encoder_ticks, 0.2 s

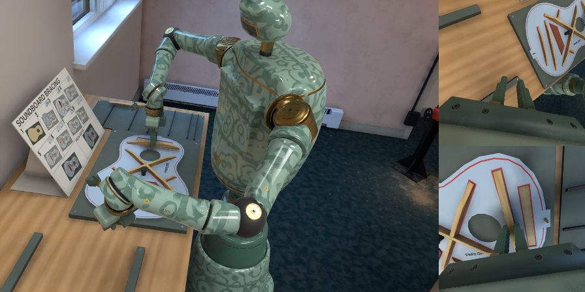R joints 77 69 -109 129 -136 75 67, 302 -273 40, -2 9 -100, -39 -92 -7, 12. L joints 62 44 -47 80 126 -115 1, 523 263 168, -4 -43 -90, -90 -38 22, 22. Torso joints 385. Base. Camera 647 1027 940, -37 -75 -55, -93 34 15
2927,2828,812,3513,498,2903,2814,12,2748,2547,1518,2955,3477,735,2065,22,385,0,0,2048

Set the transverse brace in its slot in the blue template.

2939,2791,803,3505,473,2962,2827,0,2748,2548,1518,2958,3477,736,2066,22,385,0,0,2048
